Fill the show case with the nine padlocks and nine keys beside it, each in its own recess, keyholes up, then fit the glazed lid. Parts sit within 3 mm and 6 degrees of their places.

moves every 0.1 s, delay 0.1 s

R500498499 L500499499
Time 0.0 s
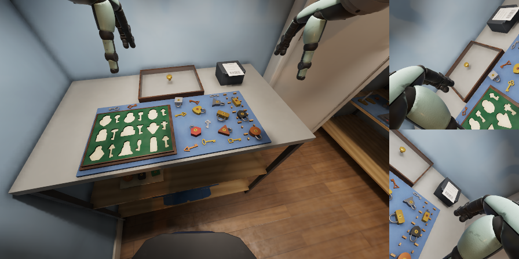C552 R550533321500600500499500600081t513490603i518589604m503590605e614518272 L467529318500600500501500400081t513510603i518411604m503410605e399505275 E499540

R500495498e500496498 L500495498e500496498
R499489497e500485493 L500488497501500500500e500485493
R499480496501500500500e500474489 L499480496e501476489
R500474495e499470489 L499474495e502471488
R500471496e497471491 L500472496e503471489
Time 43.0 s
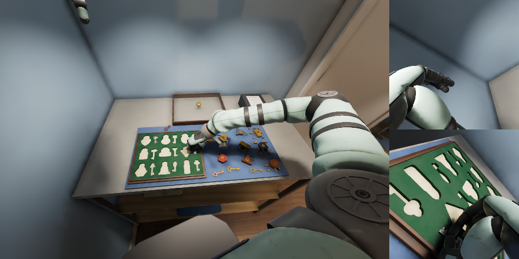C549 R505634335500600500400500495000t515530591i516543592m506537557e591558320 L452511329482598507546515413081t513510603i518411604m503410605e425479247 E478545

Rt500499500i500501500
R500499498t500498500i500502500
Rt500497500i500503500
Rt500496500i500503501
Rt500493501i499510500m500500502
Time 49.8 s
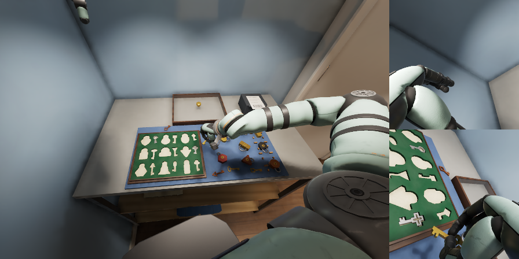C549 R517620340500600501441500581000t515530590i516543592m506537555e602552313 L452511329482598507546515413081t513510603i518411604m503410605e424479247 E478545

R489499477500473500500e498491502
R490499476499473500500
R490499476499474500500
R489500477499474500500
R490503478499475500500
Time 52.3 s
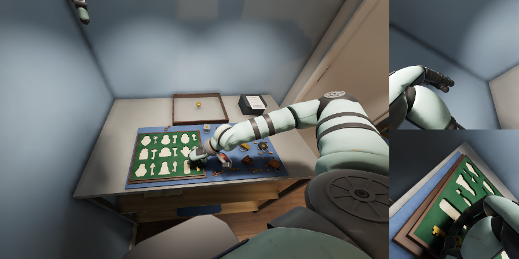C549 R507635318500600500400500502000t515530590i516543592m506537555e594556318 L452511329482598507546515413081t513510603i518411604m503410605e424479248 E478545

Rt500501500i500500501
Rt500499500i500501500
Rt500498500i500502501
Rt500497500i500503501
Rt500496500i500504501
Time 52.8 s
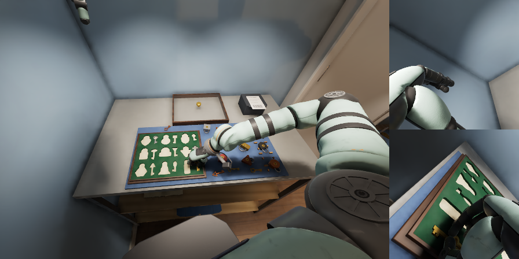C549 R507635318500600500400500502000t515528590i516543591m506537555e594556318 L452511329482598507546514413081t513510603i518411604m503410605e425479247 E478545

Rt500495500i499512500m500500503
Ri498513500m500500505
Ri498511500m500500505
Ri498506500m500500504
Rt500501500i499502500m500500503
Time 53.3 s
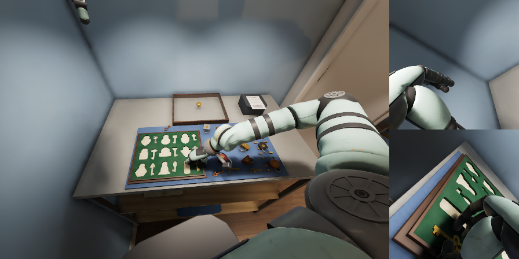C549 R507635318500600500400500502010t515523590i515556591m506536560e594556318 L452511329482598507546515413081t513510603i518411604m503410605e424479247 E478545

Rt500502499i500497500m500500501
Rt500504499i501495499m500500498
hold
Rm500500497
R500494498t500501500i500499500m500500499
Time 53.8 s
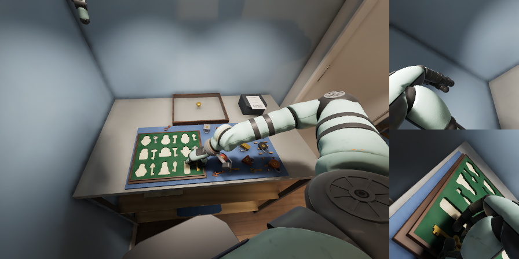C549 R507635318500600500400500502006t515526589i515553590m506536560e594557318 L452511329482598507546514413081t513510603i518411604m503410605e424479247 E478545

R500487498t500497501i499502501m500500501
R500478500500502500500t500494501i499505502m500500503
R502469503500505500500i499506501m500500504
R505470509500512500500
R510479517500521500500t500498500
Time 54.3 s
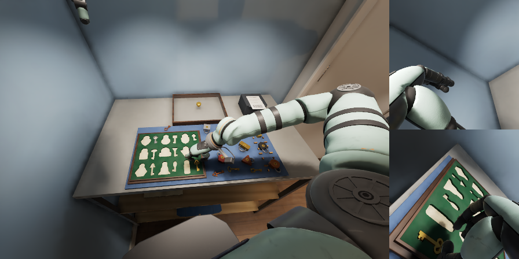C549 R508624319500600500400500508012t515522590i514557591m506536562e597551317 L452511329482598507546514413081t513510603i518411604m503410605e425479247 E478545

R514488523500527500500
R516494525500530500500
R516498525500531500500
R516499526501531500500
R516499526501531500500
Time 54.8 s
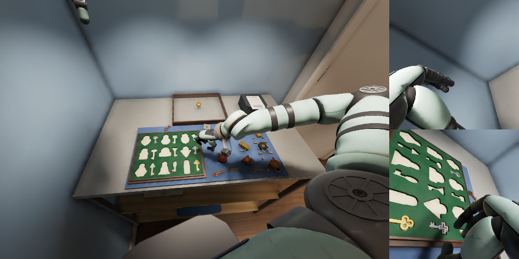C549 R516620333500600499418500557014t515521590i514558591m506536563e603549312 L452511329482598507546515413081t513510603i518411604m503410605e424479247 E478545

R516499526501531500500
R516499526501531499500e497503503
R516499526501531499500e495502505
R516499526501531499500
R516499526500531499500
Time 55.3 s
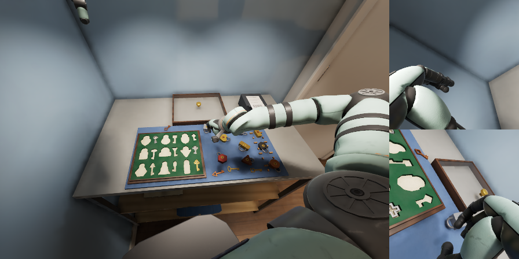C549 R524620346499600500458500591014t515521590i514558591m506536563e603550312 L452511329482598507546515413081t513510603i518411604m503410605e424479247 E478545

R516499525500532500500
R516498526501532499500
R515499526501530499500
R515501524500530499500
R514504521500527499500
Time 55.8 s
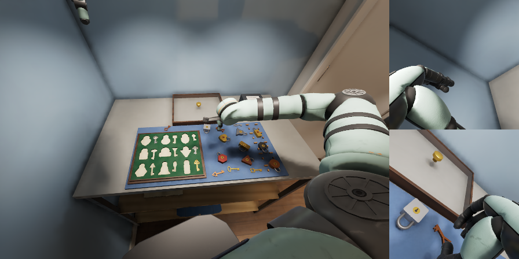C549 R533620361499600500516500599014t515521590i514558591m506536563e598553316 L452511329482598507546515413081t513510603i518411604m503410605e424479247 E478545

R511509517501521499500
R507513512501515499500
R503514506500508499500e490507505
R501510501500503500500
hold
